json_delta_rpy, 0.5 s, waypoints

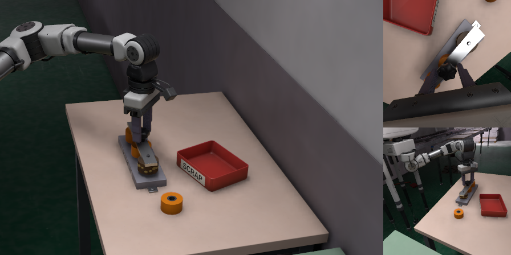R 722 -30 92, 1 -1 -100, -66 -75 0, 48. Camera 330 -1386 882, 32 82 -48, 94 -33 5

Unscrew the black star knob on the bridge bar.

{"arm": {"position": {"x": -0.2, "y": 0.1, "z": -0.8}, "rotation": {"roll": 1.0, "pitch": 0.1, "yaw": -62.2}}}
